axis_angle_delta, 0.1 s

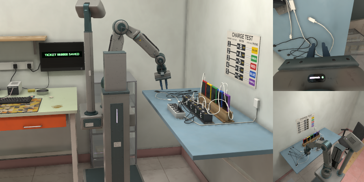R 111 -387 79, 16 -19 -97, 14 97 -17, 23. Base. Camera -2159 248 670, 95 -18 -25, -19 -98 0

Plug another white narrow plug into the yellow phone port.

position: -0.5 -2.6 -0.7; rotation: -0.38 -0.40 -0.84 13.3
base: 0.0 0.0 0.0
